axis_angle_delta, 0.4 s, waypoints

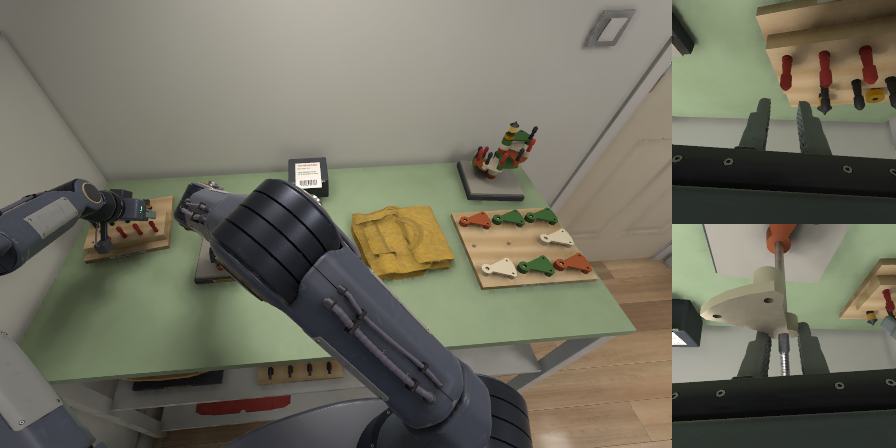R 622 112 155, 65 5 -76, -9 100 0, 25. L 725 304 105, 56 -18 -81, 30 95 0, 26. Base. Head -15 49. Camera 48 -19 728, 63 -17 -76, -27 -96 0

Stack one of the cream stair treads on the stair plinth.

right position: 0.0 0.0 -6.6; rotation: 0.79 -0.51 -0.34 0.1; gripper: 1.7
left position: 0.0 0.0 0.0
base: 0.0 0.0 0.0
